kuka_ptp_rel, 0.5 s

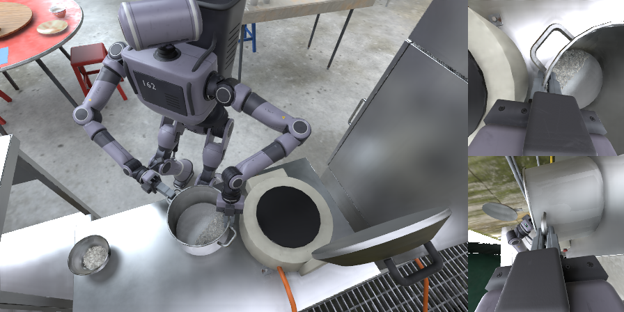R joints 63 9 -102 78 -133 -17 -73, 421 185 129, 14 99 -7, -1 -7 -100, 10. L joints 20 81 -33 118 -124 68 -122, 421 436 114, 40 14 -90, 34 -94 1, 11. Torso joints 270. Camera 695 554 974, -54 -22 -82, -42 91 3

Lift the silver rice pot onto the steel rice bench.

R: PTP_REL {A1 -0.31, A2 -0.03, A3 0.23, A4 -0.06, A5 -0.04, A6 0.04, A7 -0.29}
R: GRIP(32.0)
L: PTP_REL {A1 -0.50, A2 0.45, A3 -0.06, A4 -0.01, A5 0.13, A6 -1.15, A7 0.28}
L: GRIP(35.7)
